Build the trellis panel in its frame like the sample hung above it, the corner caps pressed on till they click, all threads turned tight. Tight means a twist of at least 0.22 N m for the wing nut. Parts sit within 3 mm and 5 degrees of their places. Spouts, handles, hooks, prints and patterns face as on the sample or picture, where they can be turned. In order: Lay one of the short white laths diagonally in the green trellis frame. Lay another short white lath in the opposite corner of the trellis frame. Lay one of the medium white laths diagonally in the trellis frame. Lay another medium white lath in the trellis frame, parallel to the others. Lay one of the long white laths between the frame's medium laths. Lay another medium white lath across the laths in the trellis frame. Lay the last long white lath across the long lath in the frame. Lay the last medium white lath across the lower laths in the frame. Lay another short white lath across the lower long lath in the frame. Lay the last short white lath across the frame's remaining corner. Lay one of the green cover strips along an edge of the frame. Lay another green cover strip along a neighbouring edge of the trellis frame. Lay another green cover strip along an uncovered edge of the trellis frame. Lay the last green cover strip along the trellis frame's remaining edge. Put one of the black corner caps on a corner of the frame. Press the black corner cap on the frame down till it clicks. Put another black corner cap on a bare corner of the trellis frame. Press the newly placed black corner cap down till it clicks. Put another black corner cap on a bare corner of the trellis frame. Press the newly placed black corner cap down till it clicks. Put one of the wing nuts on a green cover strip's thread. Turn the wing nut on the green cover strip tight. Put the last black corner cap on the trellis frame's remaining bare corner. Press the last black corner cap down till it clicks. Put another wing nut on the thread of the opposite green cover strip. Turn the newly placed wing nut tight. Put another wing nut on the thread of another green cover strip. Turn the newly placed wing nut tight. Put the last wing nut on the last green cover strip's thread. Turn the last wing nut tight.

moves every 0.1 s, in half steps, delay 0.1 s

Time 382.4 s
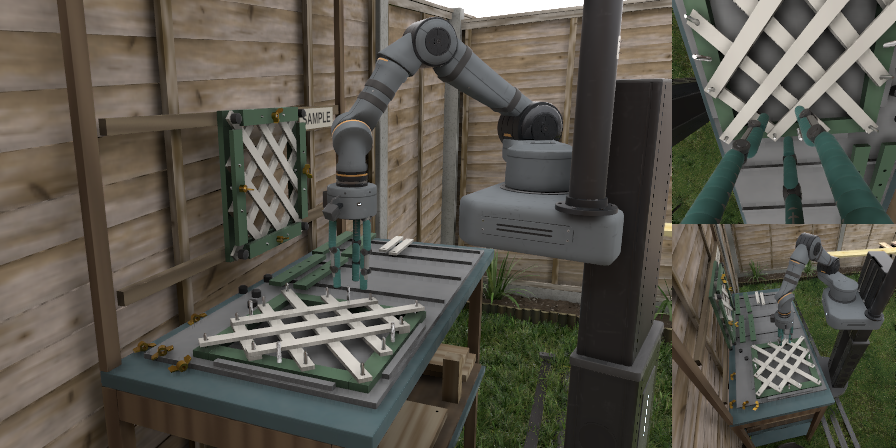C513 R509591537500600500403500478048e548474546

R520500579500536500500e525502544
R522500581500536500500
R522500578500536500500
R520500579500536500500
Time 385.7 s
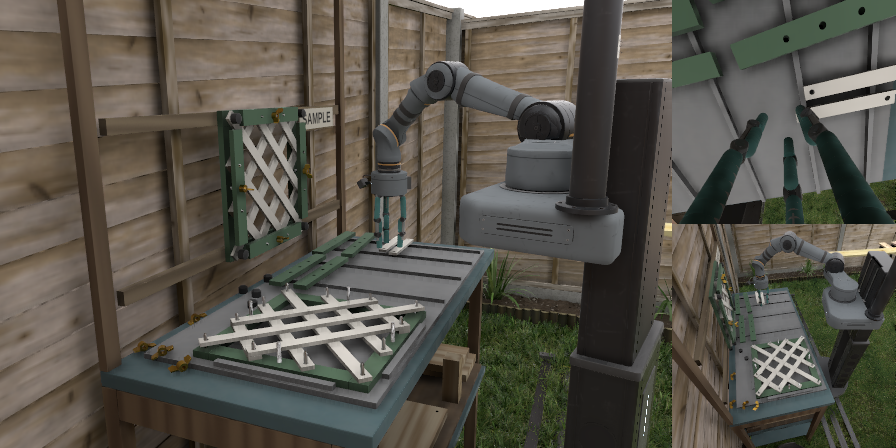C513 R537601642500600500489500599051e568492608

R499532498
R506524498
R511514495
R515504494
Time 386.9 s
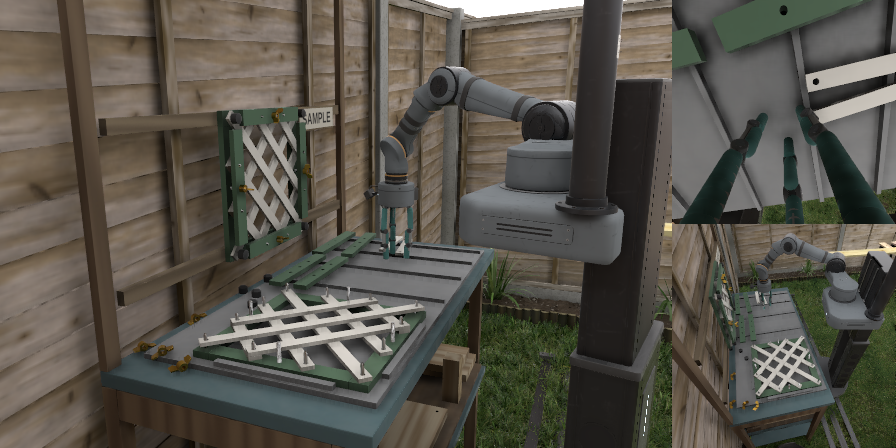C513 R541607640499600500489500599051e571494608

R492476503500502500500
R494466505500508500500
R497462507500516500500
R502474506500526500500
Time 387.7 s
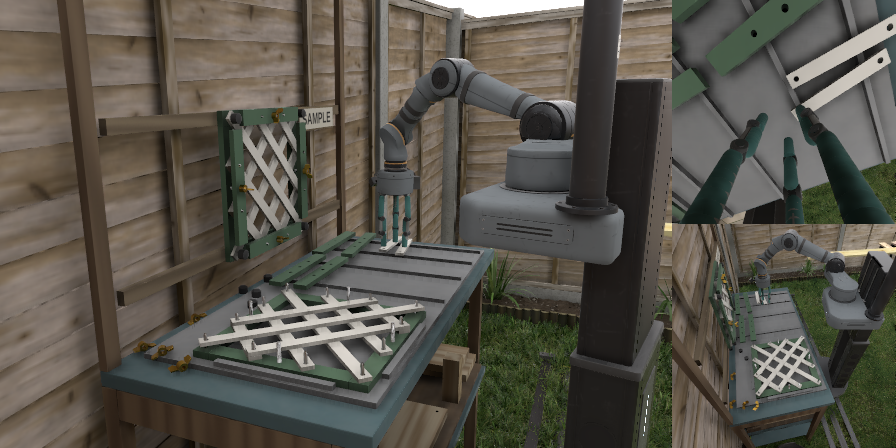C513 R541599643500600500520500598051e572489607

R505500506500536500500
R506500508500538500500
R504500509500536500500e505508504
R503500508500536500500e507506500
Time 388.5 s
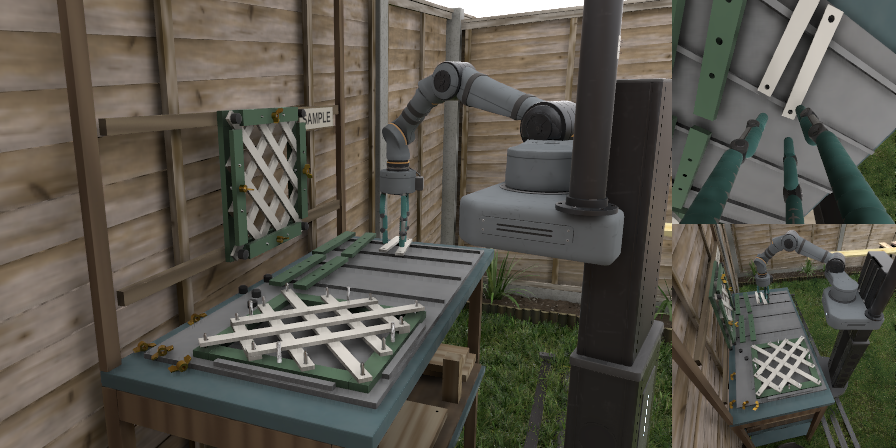C513 R543599646499600500569501572051e574491609

R503500508500534500500
R502500503500522500500e496492505
Re487480509
Re481476511
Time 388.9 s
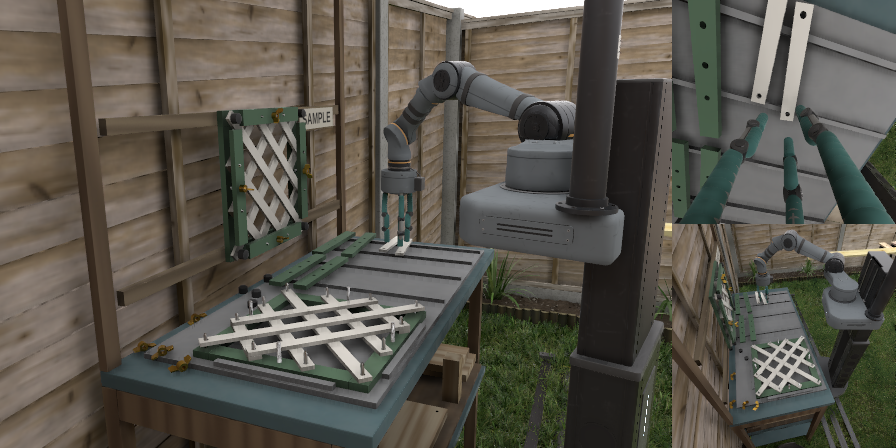C513 R544599648499600500583501556051e574491610

Re478474511
Re478478511
Re481484509
Re480482507
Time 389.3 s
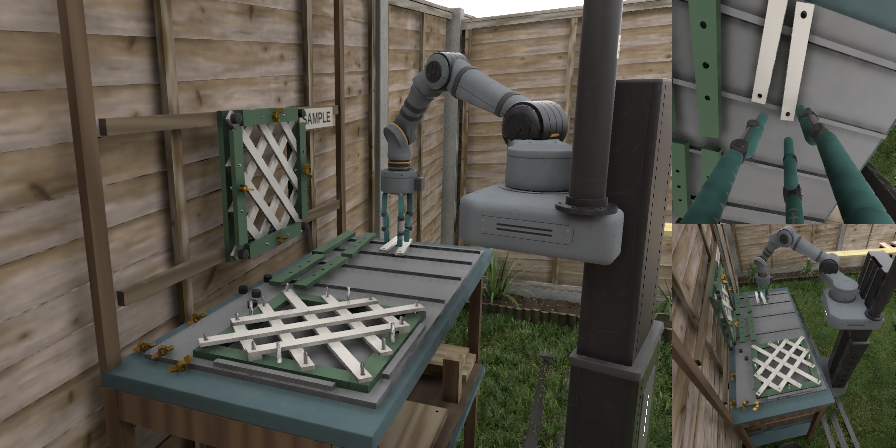C513 R544599648499600500582501557051e570485613

Re478482506
Re478486506
hold
R500500500e481490501
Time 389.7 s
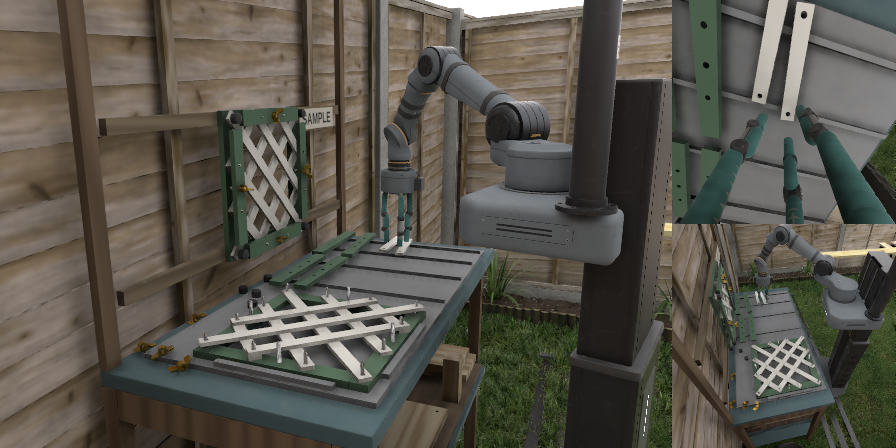C513 R543599648499600500582501557051e565481614

Re477490502
hold
Re480494497
hold
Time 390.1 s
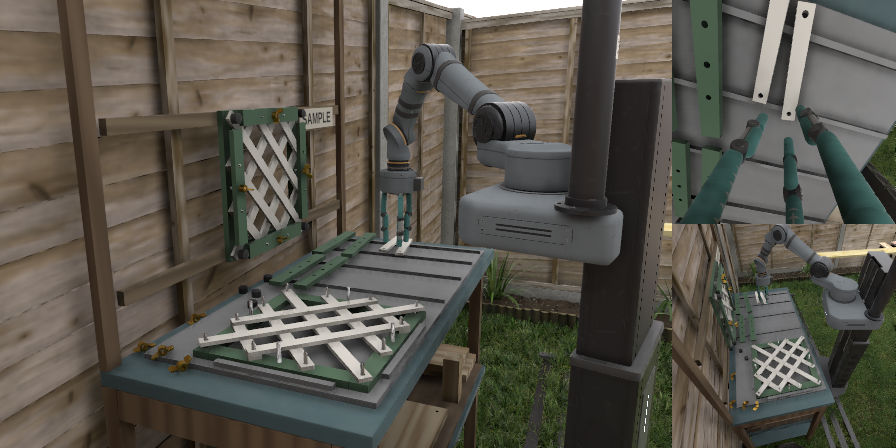C513 R543599648499600500582501557051e562480615

Re483498493
hold
Re485502489
hold
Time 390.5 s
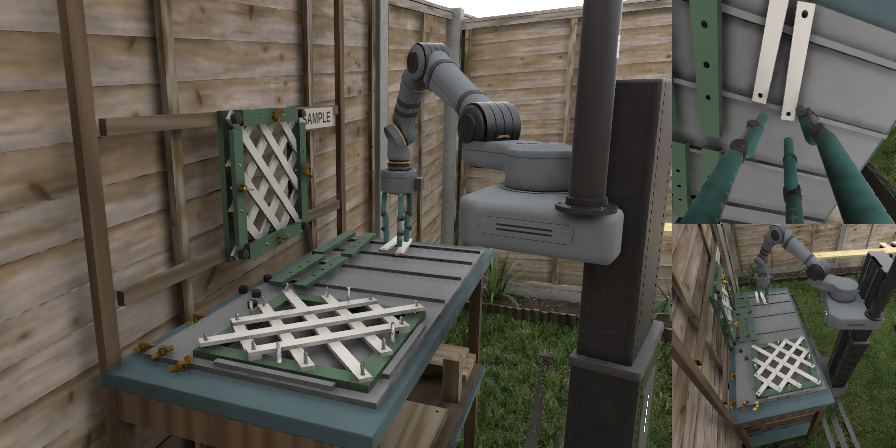C513 R543599648499600500582501557051e559479614

Re485508486
hold
Re487512482
hold
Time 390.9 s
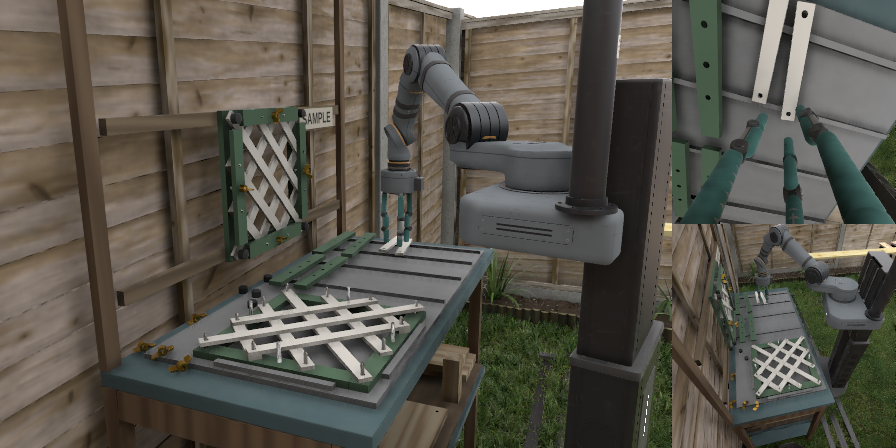C513 R543599648499600500582501557051e556481611

Re490512480
Re490516475
R502500499e491520477
Re492520479
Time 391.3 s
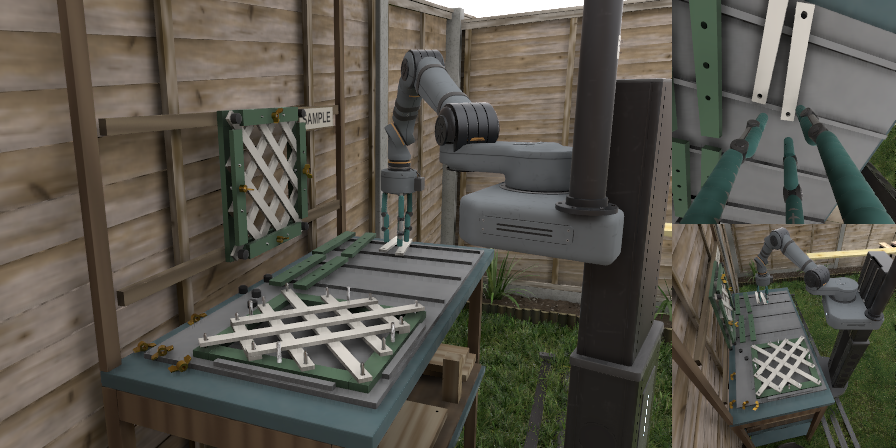C513 R544599648499600500582501557051e553485606

Re494518478
Re494520482
R500500500502504499497e494520485
R502500503502516499500e497516485
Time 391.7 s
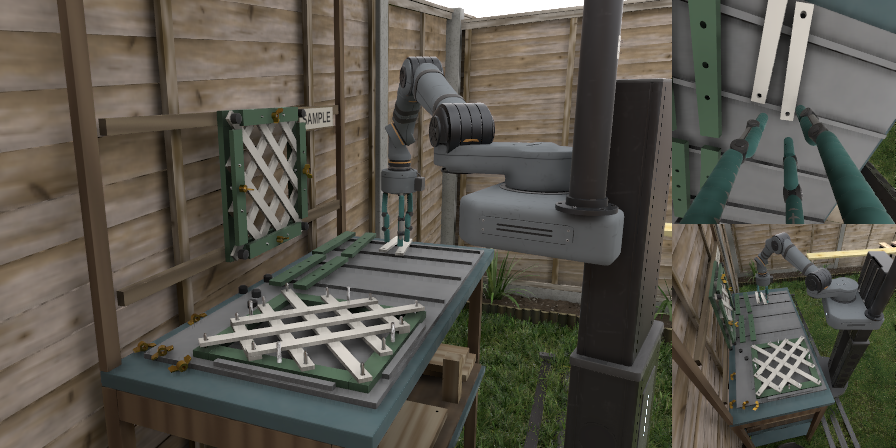C513 R544599648499600500582501557051e552488603

R503500508500530500500
R506500508499536498500
R505500511499538498500
R504500509500538500500
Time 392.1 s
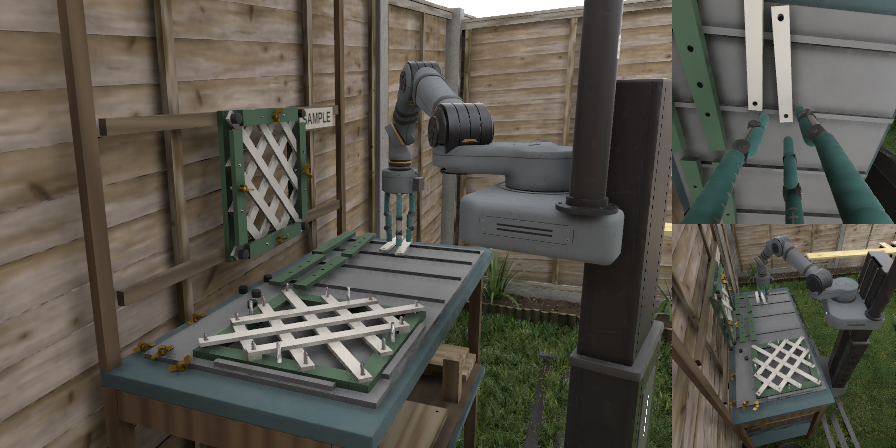C513 R545599650500600500594500533048e552491602

R505500506500536500500
R505500506500536500500
R504502509500536500500
R504502509500534500500e501522492
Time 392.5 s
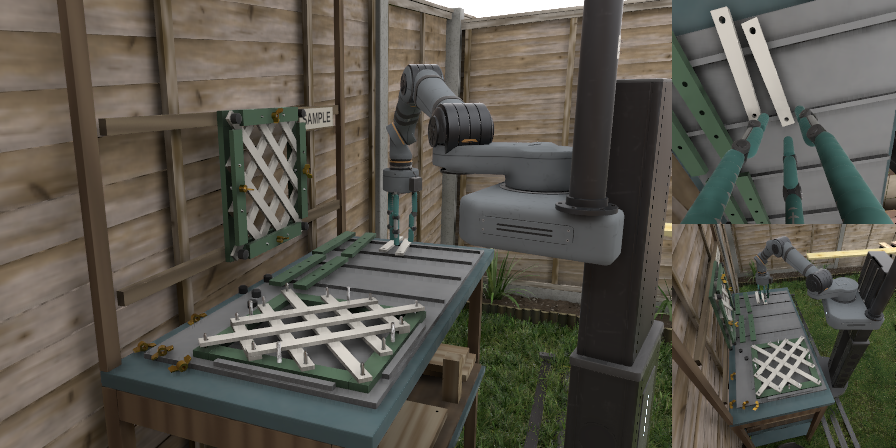C513 R546599651500600499600500506048e553493603

R503500508500528500500e497560472
R504500505500526500500
R502500503502526499500
R505500506502526499500
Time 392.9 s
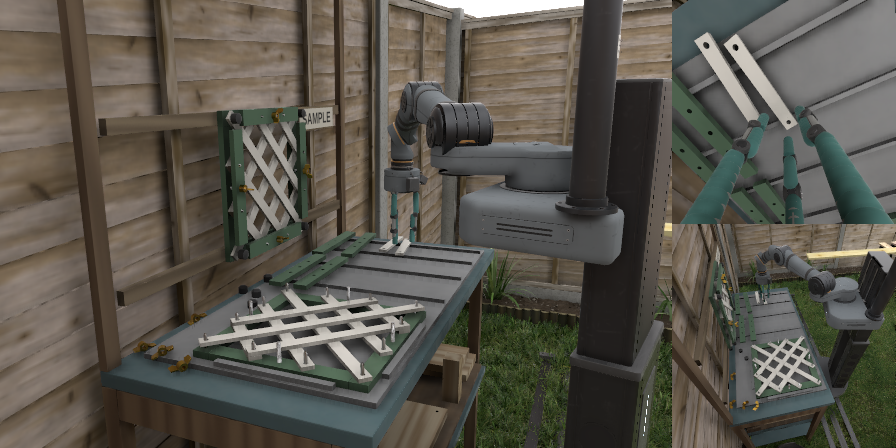C513 R546599653499600500599501486048e553502599

R504502505500528500500
R505500506498526501500
R502500503498514501500
R501500502500504500500e502534503
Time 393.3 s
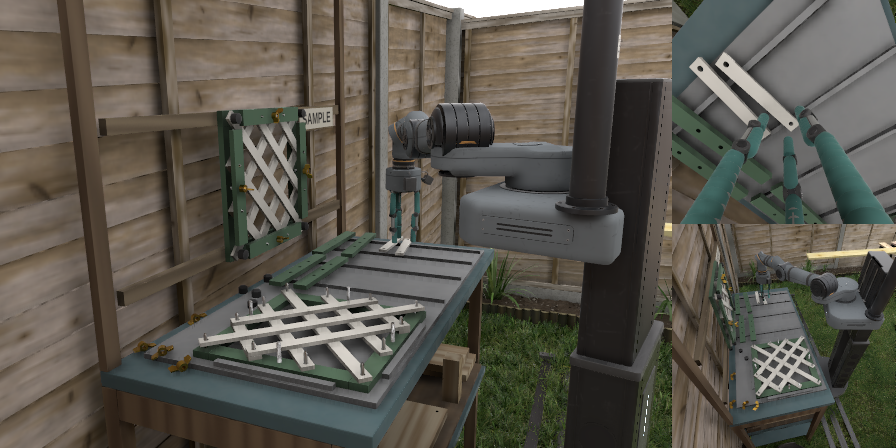C513 R547599654499600500594501467048e554526595

Re500524503
R500502500
hold
R498500501500496500500
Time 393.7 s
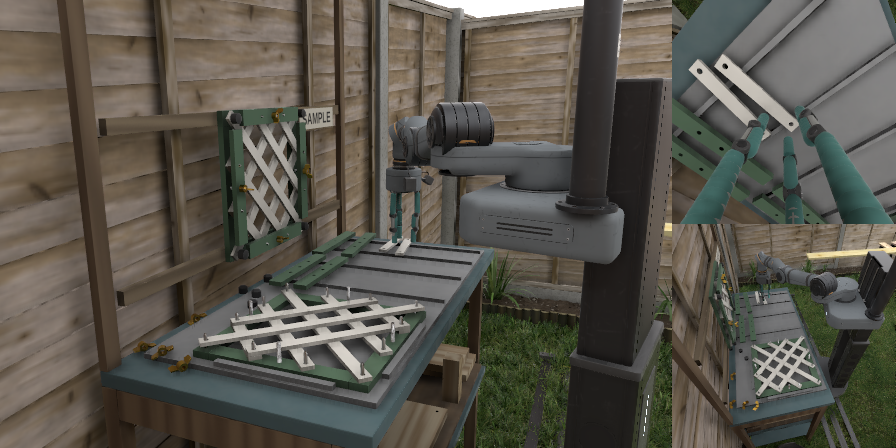C513 R547599654499600500594501467048e554529595

R500500503500488500500
R500500503500478500500e498470504
R501500504500468500500e500458503
R500498503500464500500e498458504
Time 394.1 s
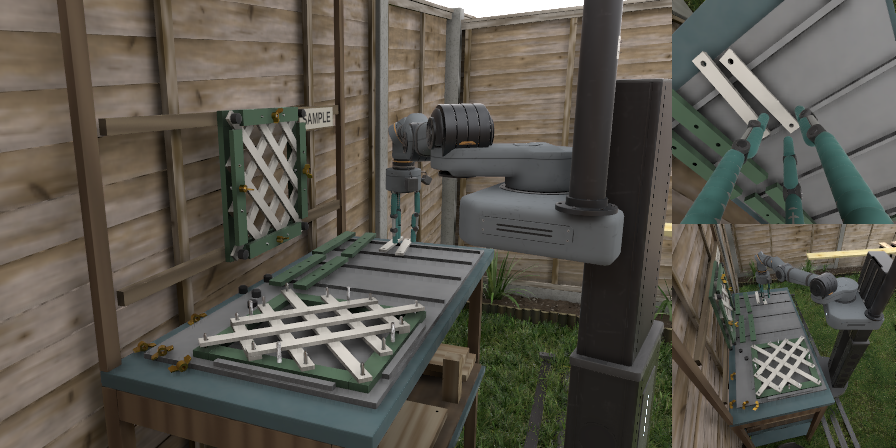C513 R547599654499600499598501479048e554526596

R499498506500464500500
R501500504500464500500
R501500504502464499500
R501500504503464500500
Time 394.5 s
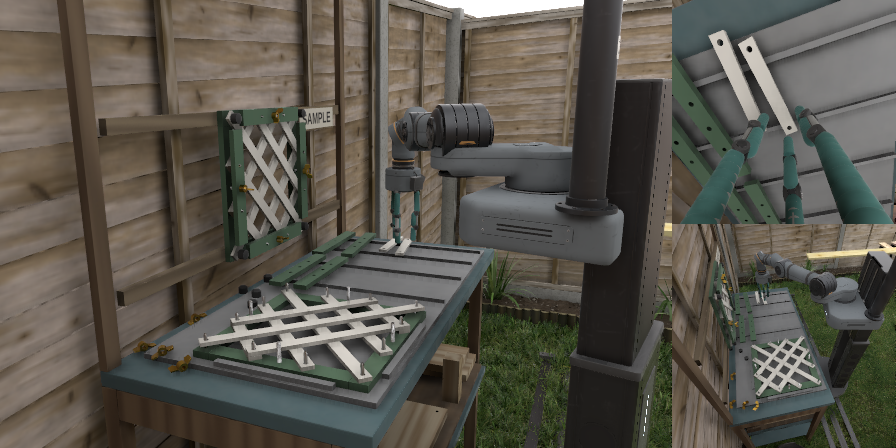C513 R547599655500600499600500507048e554520597

R499500506501464502500
R501500504500464500500
R499500506500464500500
R499500506500464500500
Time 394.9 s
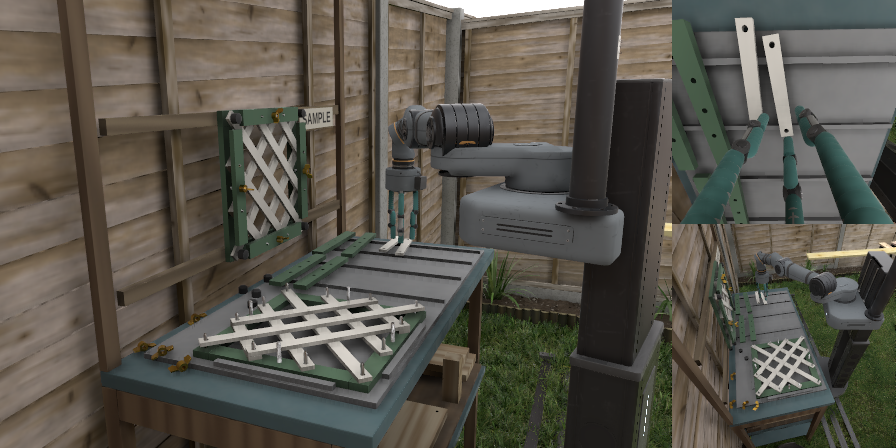C513 R547599656499600500594501535048e554519598

R501500504500464500500
R501500504500464500500
R499500506500464500500
R499500506500464500500
